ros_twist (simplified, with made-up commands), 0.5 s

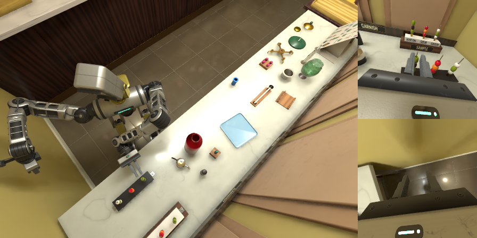R 236 -529 970, 13 -39 -91, -95 -31 0, 45. L 480 -44 954, 97 18 -15, 18 -98 0, 14. Base. Camera 618 96 1905, -33 18 -92, 41 91 4

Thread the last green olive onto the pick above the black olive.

right_twist: {linear: {x: 0.000, y: 0.000, z: 0.000}, angular: {x: 0.00, y: 0.00, z: 0.00}}
right_gripper: {position: 0.045}
left_twist: {linear: {x: -0.131, y: -0.025, z: 0.039}, angular: {x: -0.16, y: 0.85, z: 0.01}}
left_gripper: {position: 0.045}
cmd_vel: {linear: {x: 0.000, y: 0.000}, angular: {z: 0.000}}
